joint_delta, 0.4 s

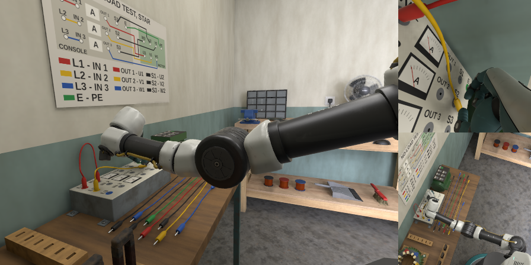R joints 69 6 34 -38 -65 6, 717 -421 80, -17 -57 -80, 96 -28 0, 7, tips 17 31 106, 18 63 108, 6 43 74, -10 40 66, -21 39 60. Torso joints 246. Base. Camera 258 130 306, 39 -91 -17, -92 -39 -2

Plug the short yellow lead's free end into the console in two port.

R499499462485525532499t500502500i500497500m500500500r500500500l499500500 B500500500
